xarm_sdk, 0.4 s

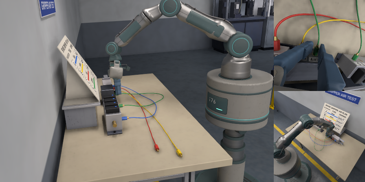R 587 -337 61, 6 20 -98, 30 93 21, 20. Base. Camera 1142 929 554, -44 -83 -33, -87 48 -4
arm.set_servo_cartesian([587.2, -337.0, 61.3, 168.0, -0.5, 162.2])
arm.set_gripper_position(190)
base.move(0.0, 0.0, 0.0)

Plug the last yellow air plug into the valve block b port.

arm.set_servo_cartesian([562.6, -307.0, 81.6, 167.9, -0.5, 169.1])
arm.set_gripper_position(284)
base.move(0.0, -0.2, 0.0)
